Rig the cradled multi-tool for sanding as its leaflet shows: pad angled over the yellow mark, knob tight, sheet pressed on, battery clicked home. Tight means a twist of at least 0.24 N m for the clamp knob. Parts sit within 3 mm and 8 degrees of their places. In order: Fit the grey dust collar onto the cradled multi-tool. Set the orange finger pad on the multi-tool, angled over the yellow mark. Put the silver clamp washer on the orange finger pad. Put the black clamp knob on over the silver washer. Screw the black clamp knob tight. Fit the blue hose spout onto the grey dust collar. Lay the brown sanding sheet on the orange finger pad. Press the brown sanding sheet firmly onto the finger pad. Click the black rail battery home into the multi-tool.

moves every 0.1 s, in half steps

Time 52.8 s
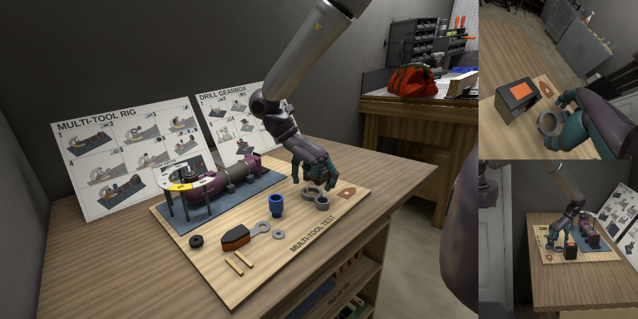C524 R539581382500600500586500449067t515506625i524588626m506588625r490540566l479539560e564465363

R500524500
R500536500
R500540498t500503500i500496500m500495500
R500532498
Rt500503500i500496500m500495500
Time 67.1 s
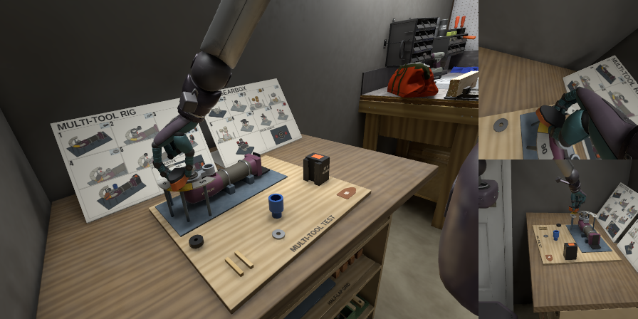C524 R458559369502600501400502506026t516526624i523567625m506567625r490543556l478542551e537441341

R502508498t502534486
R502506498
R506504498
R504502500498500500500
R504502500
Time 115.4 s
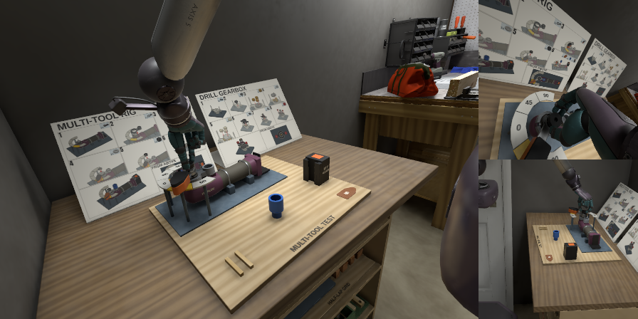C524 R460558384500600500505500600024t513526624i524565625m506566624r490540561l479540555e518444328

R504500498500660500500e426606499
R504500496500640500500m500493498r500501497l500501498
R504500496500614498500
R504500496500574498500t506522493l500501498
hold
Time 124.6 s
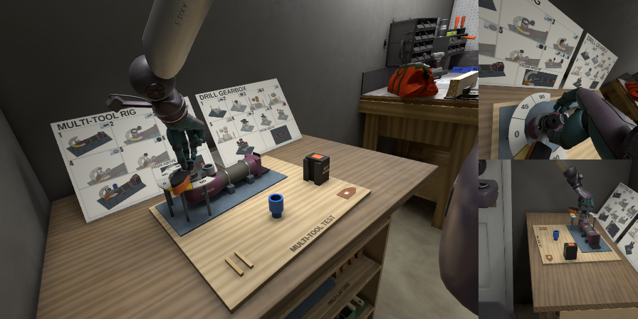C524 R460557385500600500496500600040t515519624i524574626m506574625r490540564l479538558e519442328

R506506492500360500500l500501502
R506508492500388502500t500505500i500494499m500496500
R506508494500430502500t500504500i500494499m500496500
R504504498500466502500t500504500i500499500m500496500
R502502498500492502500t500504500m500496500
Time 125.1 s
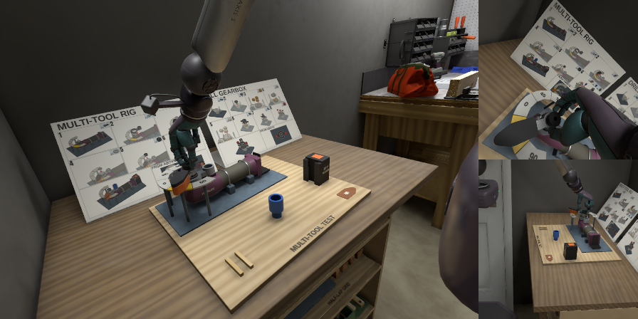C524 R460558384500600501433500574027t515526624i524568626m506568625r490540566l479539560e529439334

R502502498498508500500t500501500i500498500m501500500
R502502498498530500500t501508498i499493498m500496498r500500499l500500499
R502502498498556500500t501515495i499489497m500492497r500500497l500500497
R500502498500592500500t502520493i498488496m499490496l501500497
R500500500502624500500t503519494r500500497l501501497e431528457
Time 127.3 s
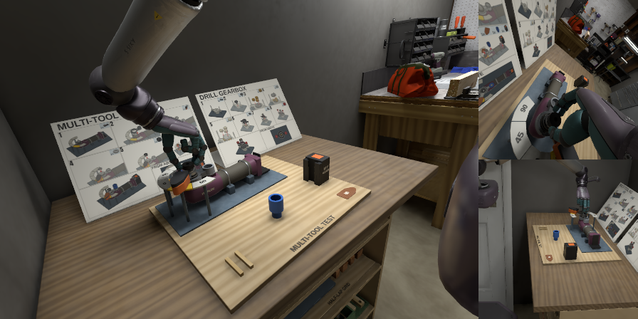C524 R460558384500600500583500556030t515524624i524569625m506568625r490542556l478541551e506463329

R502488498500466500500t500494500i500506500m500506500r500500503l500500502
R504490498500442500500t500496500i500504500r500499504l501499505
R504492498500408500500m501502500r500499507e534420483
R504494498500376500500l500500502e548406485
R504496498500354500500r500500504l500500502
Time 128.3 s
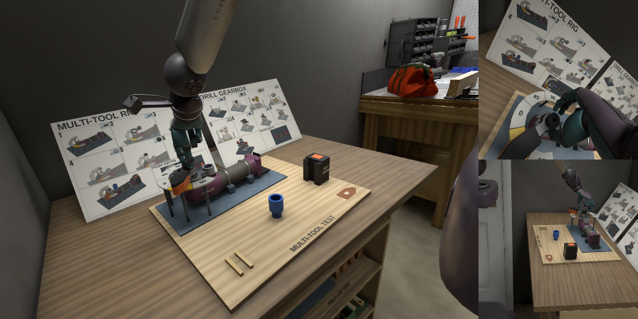C524 R460558384500600500450500587031t515524624i524570625m507570625r490540566l479539559e524439330

R506508496500430500500t500504500i500495500m500496500
R504504498500466502500t500504500i500499500m500496500
R502502498500490502500t500504500m500501500
R502502498498506502500t500499500i500498499m500501500
R502502498498530500500t501506499i499493499m500496499r500500499
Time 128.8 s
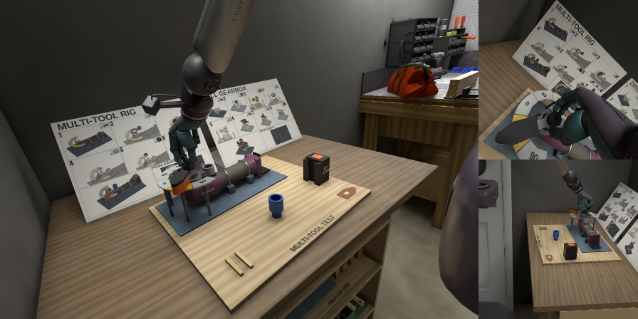C524 R460559384500600500434500575028t515526624i524569625m506569625r490540566l479539559e529439334

R502500500500556500500t502515496i499490498m500491498r500500497l500500498e459504469
R502500500500592500500t502521494i498488497m499489497
R502500500502624500500r500500497l501500497
R502500500500646500500t503521494i498488497r500500497
R502500500500658500500t503521493m500491497r500500497l501501497e424568477
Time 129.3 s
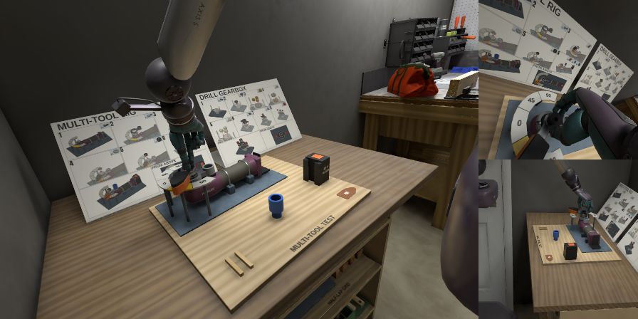C524 R460559384499600500494500600024t514527624i524566625m505566625r490540562l479539556e520442328

R504500498500662500500i499490497r500500497
R504500498500660500500
R504500496500640498500m500493497r500501497l500500498
R504500496498612498500
R504498496498574500500
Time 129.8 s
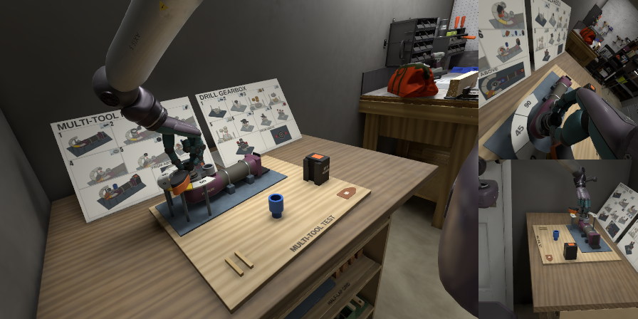C524 R460559384500600501576500565024t513527624i524565625m506566625r491541558l479540552e508459328

Rt505522493m500492497r499501498l500501499
R504498498500518500500
hold
Rt503519495i498491498m500493498r500501499l500501499
Rt502515496i498493498m500494498
Rt501512498i499494499m500496499
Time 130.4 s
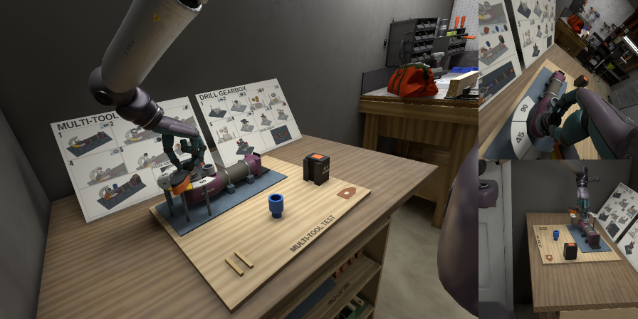C524 R460559384500600500583500555024t515527624i524567625m506566625r490542556l478542551e506464329

Rt500504499i500498499m500498499
R504496500t500499500i500501500m500501500r500499500l500499501
R504494500500494500500t500497500i500503500m500503500
R504490498500486500500t500496500i500505500m500505500
R504488498500466500500t500494500i500506500m500506500r500498503l501499504
R502488498500442500500r500499506l501499503e518444486
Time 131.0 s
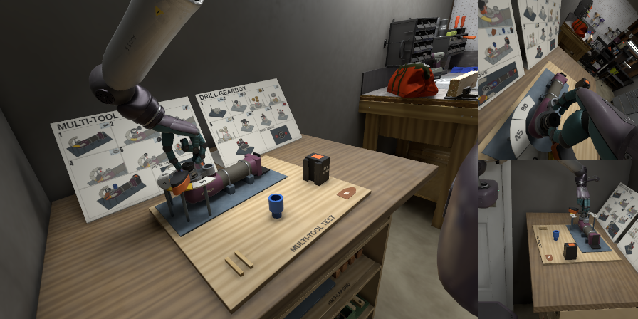C524 R460558384500600500578500563037t515521624i524573625m506572625r490540558l478540554e507461329

R504492500500408500500t500498500r500499504l501499506e532420481
R504494500500376500500r500500503e548404483
R504496498500354500500r500501504l500500504
R506498496500344500500l500500502
R504500494500338500500r500500502
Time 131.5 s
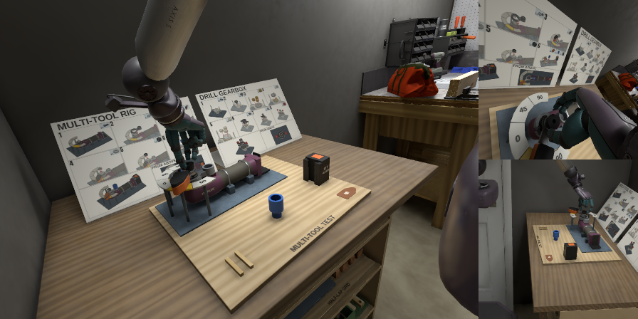C524 R460557385500600501507499600039t515520624i524574625m506574625r490541565l479539559e516445327

R506504492498342500500t500505500i499495500m500496500r500500502e575452529
R506506492498360500500e567474539
R506508492500388500500t500505500i500495500m500496500e561492547
R504506496500430502500t500504500i500495500m500496500e541502539
Rt500504500i500499500m500496500
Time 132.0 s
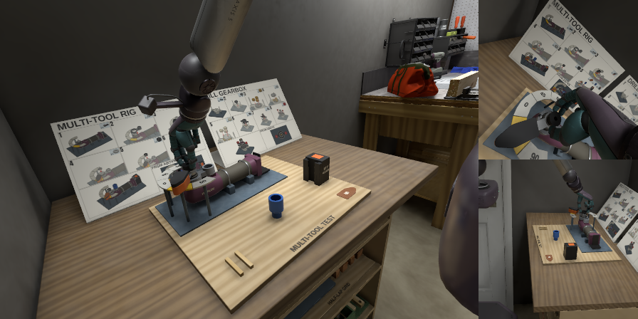C524 R460559384501600500434500575027t515526624i524569626m506568625r490541566l479539559e528439333

R502502498500490502500t500504500m500501500
R502502498500506502500t500504499i500496499m500499500
R502500498500530500500t501511497i499492498m500495498r500500498l500500498
R502500500500556500500t502517495i499488497m500490497r500500497
R502500500500592500500t502520494i498488497m500490497l501500497
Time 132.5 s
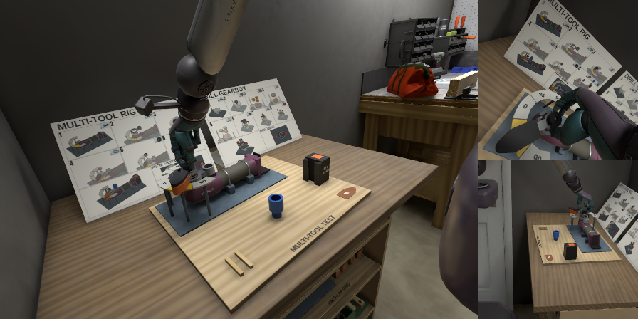C524 R460559384500600500445500584024t514528624i524567625m506567625r490541564l479539558e526439332

R502500500500624500500i498488497m500490497r500500497
R502500500502646500500t503521493r500500497l501501498
R502500500500658500500l501501498e424568479
R504500498500662500500t504522493i499491497r500500497l500500498
R504500498500660500500t505522493l500500498
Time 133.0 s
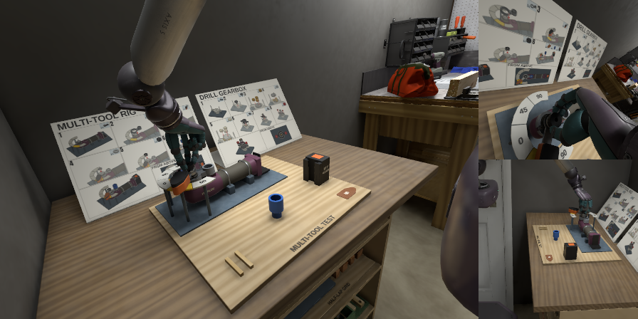C524 R460559384499600500536500593024t513527624i524565625m506566625r491540560l479540554e514447327

R504500496500640500500i499492498r499500497l500500498
R504498496500612498500
R504498496498572498500t506522493r500501498l500501498
R504498498498540500500
hold
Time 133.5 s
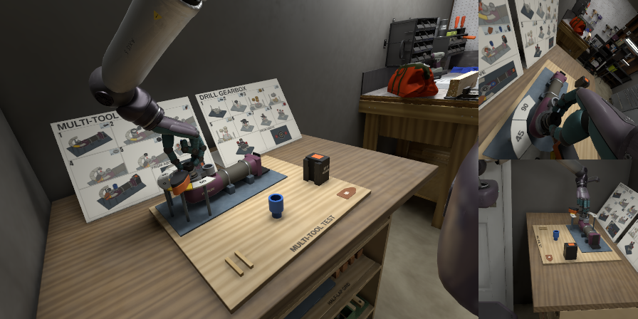C524 R460559384500600500583500556023t515528624i525566625m506566625r490541557l479541551e506463329

Ri498490497r499501499l500501499
R504500500500502500500
hold
Rt502516496i498492498m500494498r500501500
R504498500t501506499i499497499m500498499
R504496500t500499500i500501500m500501500r500499500
R504492500500494500500t500497500i500503500m500503500r500499500
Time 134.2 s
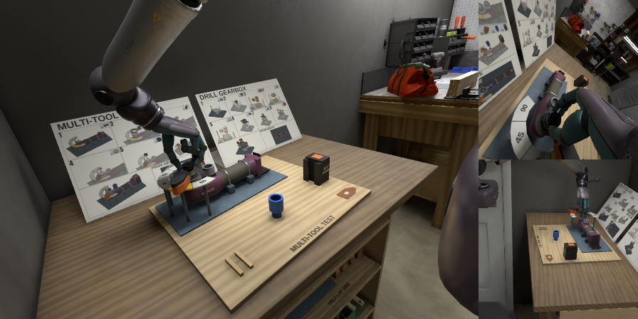C524 R460559384500600500583500555027t515526624i524567625m506567625r490542556l478542551e506463329

R504490500500486500500t500496500i500505500m500505500
R502488500500466500500t500494500i500507500m500507500r500499504l500499501
R502490498500442500500i500505500m500504500l501498505e518444484
R502492498500408500500t500497500r500499507l500498504e532420479
R504494498500376500500i499500500l500500504e548404481
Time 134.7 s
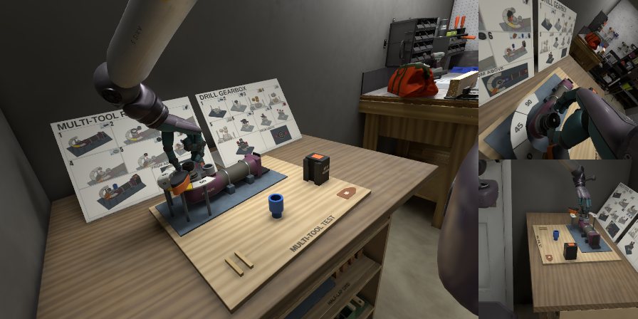C524 R460557384500600500561500579040t515519624i524574625m506573625r490540562l478540555e509456327

R506496498500354500500r500500504l500499504
R506498496500344500500r500500502l501499504
R504500494500340500500r500500502
R504502492500342500500t500505500i500495500m500496500e575450529
R506506492500360500500e567472539
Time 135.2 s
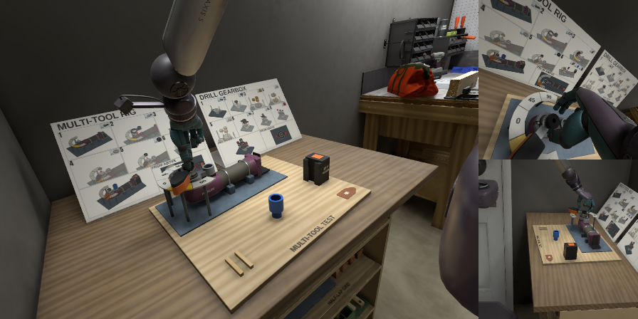C524 R460558385501600501466500594035t515522624i523571626m506571625r490540566l479539559e521440328

R506508492500388500500t500505500i500495500m500496500e559492547
R506508494500430502500t500504500i500495500m500496500e541502537
R504504498500466502500t500504500i500499500m500496500e520504522
R502502498498490502500t500504500m500501500
R502502498498506502500t500503499i500496499m500499500
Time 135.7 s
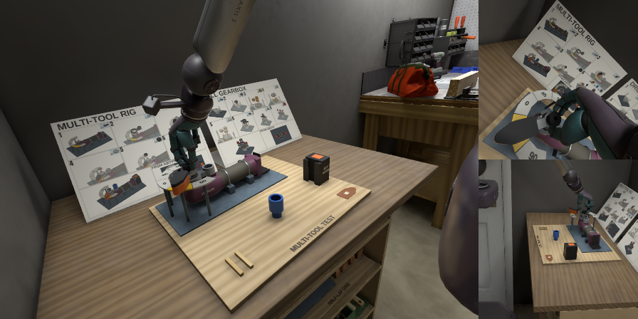C524 R461559384500600501433500574027t515527625i524569626m506569625r490540566l479539559e529439334

R502502498498528502500t501510497i499491498m500494498r500500498l500501499
R502500498500554500500t502517495i499488497m500490497r500500497l501500497e455502463
R500500498500592500500t502520494i498488497m500490497r500500497l501500497
R500500500500624500500i498488497m500490497r500500497l501500497
R502500500502648500500r500500497
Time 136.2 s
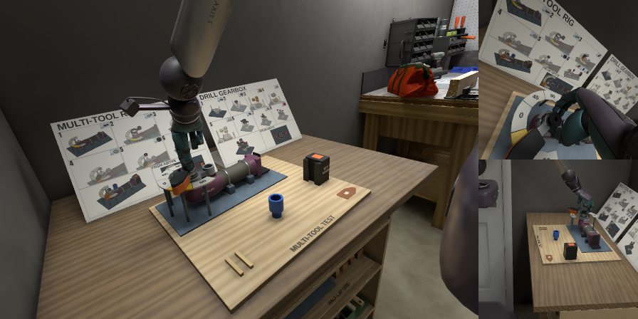C524 R460559384499600500474500597024t513527624i524566625m506566625r490540562l479539555e522440329

R502500500500658500500t504520494i499490497r500500497l500500498
R504500498500664500500r500500497l500500498e422590489
R504500498500660500500
R504500496500640498500t506522494i498493498r500501498l500501498
R504498496498614498500
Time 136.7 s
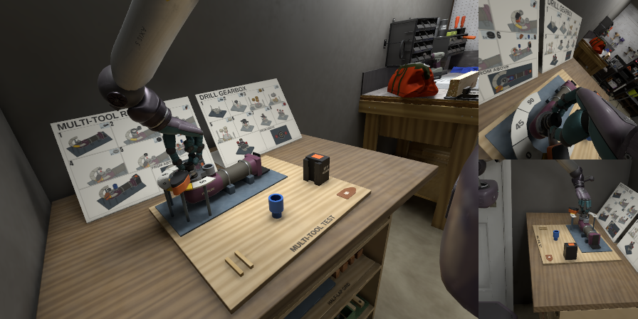C524 R460559384499600501567500574024t512526624i524565625m507566625r490540558l479540552e509455327

R504498496498574498500
R504498496498542500500t507522493i499492498m499492497r500501498l500501499
R504500498500518500500
hold
Ri498490497r499502499l500501499
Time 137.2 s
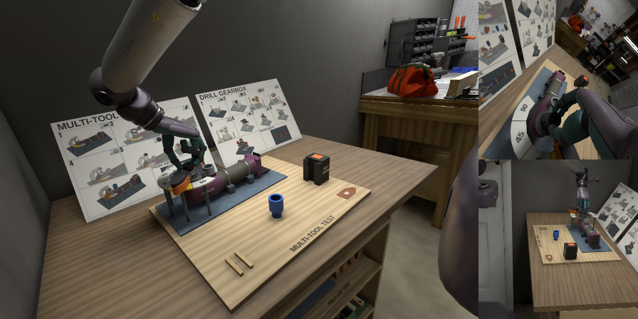C524 R460559384500600500583500555024t516527624i524566625m506566625r490541556l478541551e506463328

hold
Rt502516496i499492498m500494498r500501500
R504498500t501505499i500497499m500498499r500499500l500500501
R504496500t500499500i500501500m500501500l500499501
R502492500500494500500t500497500i500503500m500503500r500499500
R502490500500486500500t500496500i500505500m500505500
R502488498500466500500t500494500i500507500m500507500r500500503l501499503
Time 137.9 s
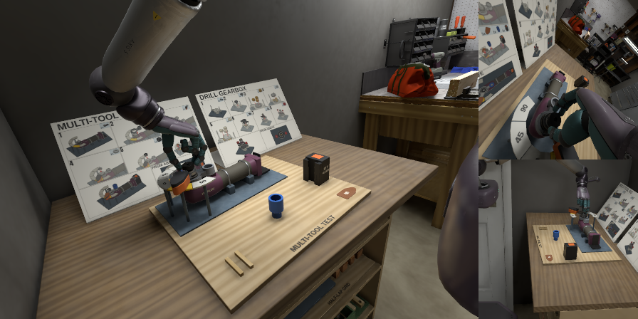C524 R460559384500600500582500557031t515523624i524569625m506569625r490541556l478541551e506463328

R504490498500442500500t500496500i500505500m500505500r500499503
R504492498500408500500r500499507l501498504e534418481
R504494498500376500500l501499505e548404483
R504496498500354500500i499500500m501500501r500500504
R506498496500344500500r500500502l500500503
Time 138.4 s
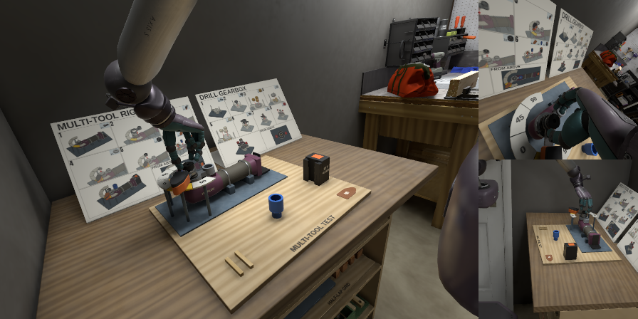C524 R460557385500600501537499593040t515520624i524574625m506574625r490540564l479539558e513448326

R506500494500340500500r500500502e572430515
R506502492498342500500t500505500i500495500m500494500
R506506492498360500500
R506508492500388500500i500495500m500494500
R504506496500428502500t500504500i500495500m500494500
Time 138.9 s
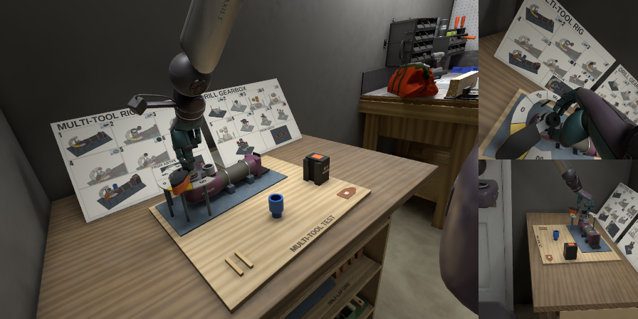C524 R461558384501600500444500583030t516524624i524570625m506568626r490540566l478539559e526439332

R502504498500466502500i500497500m500499500
R500504496500490502500t499504500i500500499
R500504496500508502500t500502499i500497499m500497499
R500502496500530502500t501510497i499492498m500492497r500500498l500500499e467502471
R500502498500556502500t502517495i499488498m500488496r500500497l501500497
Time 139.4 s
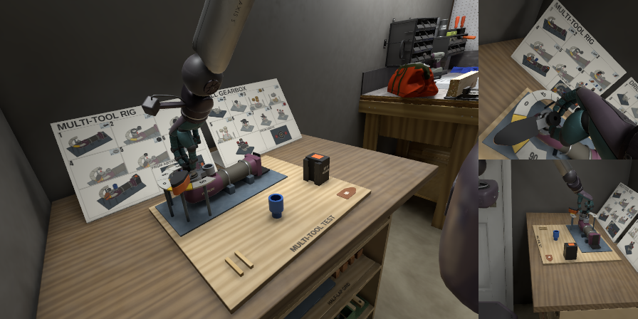C524 R461559384500600501435500576026t515527624i524568625m506567625r490540565l478539559e527439333

R500500498500592500500t502520494i499488497m499487495r500500497e445514459
R500500498500624500500t503519494m499488496r500500497l501501497
R500500498500648500500t504520494r500500497
R500500498500660500500t505520494m500491497r500500497l501501498e424570481
R500500496500664500500i498492498r500500497l500500498
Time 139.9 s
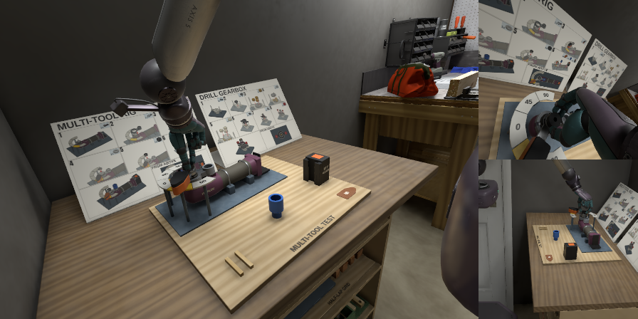C524 R460559384500600501504499600024t513526624i524565625m506564625r490540560l479540555e517444326

R500500496500662500500
R500500496500642500500t506522494r500501497l500500498
R500500496500616500500
R502500496500576500500
Rt508523493r499501499l500501499
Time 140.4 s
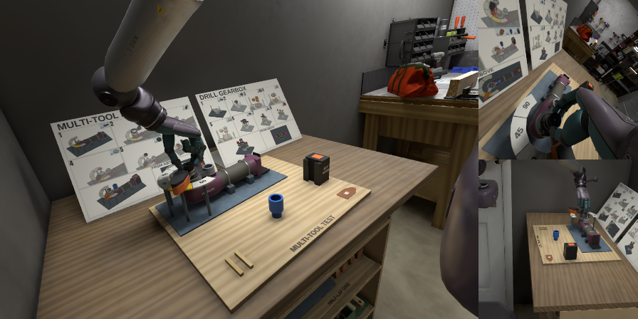C524 R460559384500600501579500562024t513526624i523565625m506565625r490541557l479540552e507461328

R502500498500520500500
hold
Rt506521493i499490497r500502499l500501499
hold
Rt504516496i499492498m500493497r500501500
R502498500t501505499i499498499m500498499r500499500
